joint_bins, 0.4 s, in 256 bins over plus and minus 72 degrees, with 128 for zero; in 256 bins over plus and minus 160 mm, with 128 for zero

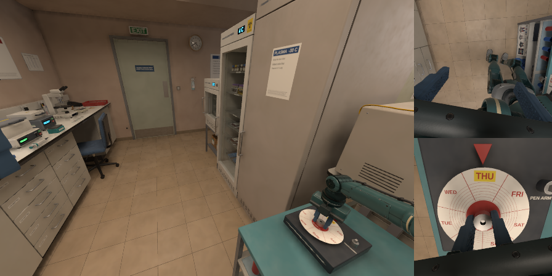R joints 62 53 -75 54 81 -74 59, 519 -486 78, 0 0 -100, -86 -52 0, 27. L joints 170 62 -120 113 -41 115 -127, 260 290 553, 0 0 -100, 0 -100 0, 110. Torso joints 486. Base. Camera 122 -1 648, 91 -1 -41, -1 -100 0

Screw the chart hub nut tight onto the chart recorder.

128 128 128 128 128 128 128 102 128 128 128 128 128 128 128 255 128 128 128 128
